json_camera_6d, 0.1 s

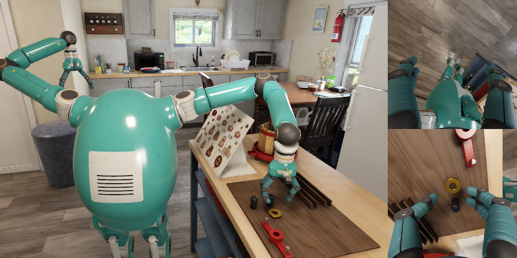R 286 234 852, -1 93 37, -100 -2 3, 53, tips 0 -36 145, 12 34 146, -12 34 146. L -593 -208 1266, 0 93 36, 76 -23 61, 126, tips 0 75 145, 12 -74 147, -12 -74 147. Base. Camera 605, 1 -93 -36
{"right": {"position": [0.286, 0.234, 0.852], "rotation": [-0.038, 0.367, -0.930, -0.999, -0.019, 0.033], "gripper": 0.053, "thumb": [0.000, -0.036, 0.145], "index": [0.012, 0.034, 0.146], "middle": [-0.012, 0.034, 0.146]}, "left": {"position": [-0.593, -0.208, 1.266], "rotation": [-0.652, -0.275, 0.706, 0.758, -0.234, 0.609], "gripper": 0.126, "thumb": [0.000, 0.075, 0.145], "index": [0.012, -0.074, 0.147], "middle": [-0.012, -0.074, 0.147]}, "base": [0.000, 0.000, 0.000]}

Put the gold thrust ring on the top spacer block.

{"right": {"position": [0.286, 0.233, 0.852], "rotation": [-0.037, 0.366, -0.930, -0.999, -0.018, 0.032], "gripper": 0.057, "thumb": [0.000, -0.038, 0.145], "index": [0.012, 0.036, 0.146], "middle": [-0.012, 0.036, 0.146]}, "left": {"position": [-0.593, -0.208, 1.266], "rotation": [-0.652, -0.276, 0.706, 0.758, -0.234, 0.609], "gripper": 0.126, "thumb": [0.000, 0.075, 0.145], "index": [0.012, -0.074, 0.147], "middle": [-0.012, -0.074, 0.147]}, "base": [0.000, 0.000, 0.000]}
